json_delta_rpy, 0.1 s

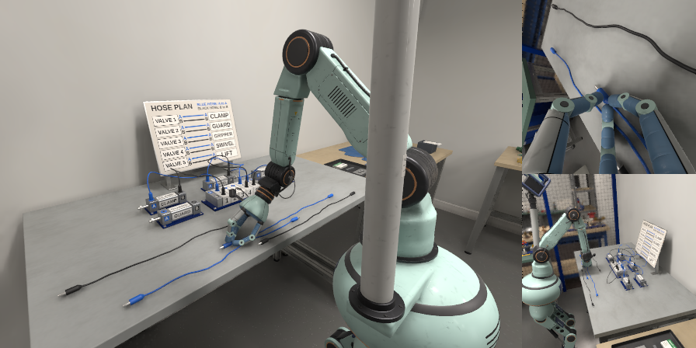R 314 223 863, 1 72 -69, 1 -69 -72, 8, tips 0 -18 147, 8 3 145, -8 2 144. Base. Camera -211 590 1321, 70 -62 -36, -66 -75 3

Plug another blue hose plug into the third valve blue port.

{"arm": {"grip": 0.00, "index": {"index_x": -1.4, "index_y": 0.1, "index_z": -0.4}}}
